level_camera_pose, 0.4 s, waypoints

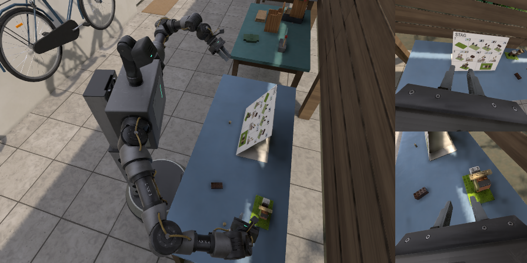R 225 1041 312, 34 65 68, 90 0 -44, 43. L 183 779 1191, 71 57 -40, -49 0 -87, 30. Base. Camera 1170, 0 79 62, 100 0 0
R556760328534565568590500456043 L546695548571557460451500413030 B500500500

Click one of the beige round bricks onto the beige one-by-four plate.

R534768325540562567586500449043
